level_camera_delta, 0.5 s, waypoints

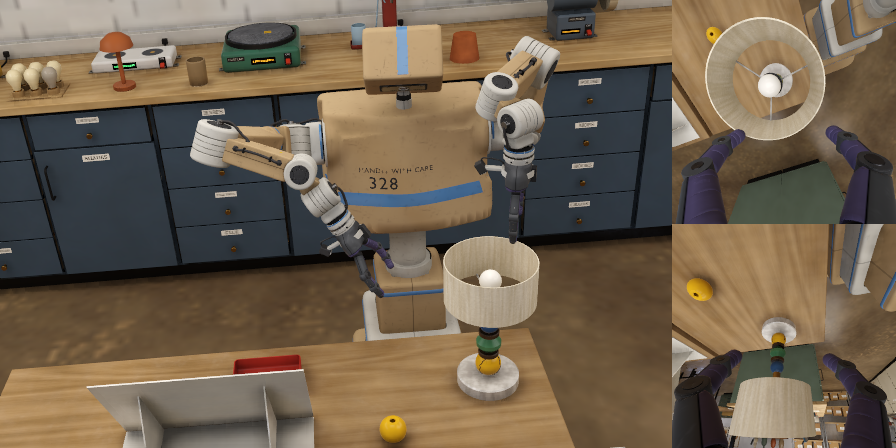R 34 1071 1580, 54 83 -13, 25 -1 97, 95, tips 0 -57 146, 0 54 147. L 312 915 1520, 0 100 1, 27 -1 96, 94, tips 0 57 146, 0 -54 147. Base. Camera 1328, -4 51 86, 100 7 0

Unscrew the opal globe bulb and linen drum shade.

R582574482499515500472t500514500i500485500 L489501499500602501477t500487500i500511500 B500500500
